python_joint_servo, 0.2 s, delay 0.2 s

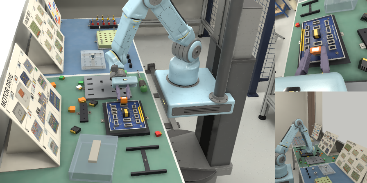R joints -36 35 -23 133 76 85 -6, 411 275 57, 0 88 -47, 100 0 0, 27. Torso joints 420. Base. Camera 562 1447 852, -16 -83 -54, -99 16 4
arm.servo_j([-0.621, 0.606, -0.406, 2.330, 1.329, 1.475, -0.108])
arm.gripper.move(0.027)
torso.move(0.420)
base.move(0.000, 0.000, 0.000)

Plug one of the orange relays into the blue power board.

arm.servo_j([-0.614, 0.635, -0.396, 2.330, 1.345, 1.483, -0.139])
arm.gripper.move(0.000)
